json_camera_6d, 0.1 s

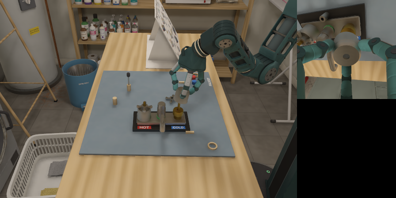R 122 -28 925, -20 84 51, 76 46 -46, 44, tips 0 -30 152, 26 15 152, -26 15 151. Base. Camera 680, 1 -80 -60
{"arm": {"position": [0.122, -0.028, 0.925], "rotation": [0.621, -0.292, 0.728, 0.758, 0.462, -0.461], "gripper": 0.044, "thumb": [0.000, -0.030, 0.152], "index": [0.026, 0.015, 0.152], "middle": [-0.026, 0.015, 0.151]}, "base": [0.000, 0.000, 0.000]}

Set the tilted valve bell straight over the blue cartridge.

{"arm": {"position": [0.114, -0.028, 0.920], "rotation": [0.638, -0.400, 0.658, 0.766, 0.417, -0.489], "gripper": 0.029, "thumb": [0.000, -0.018, 0.147], "index": [0.011, 0.006, 0.145], "middle": [-0.011, 0.006, 0.145]}, "base": [0.000, 0.000, 0.000]}
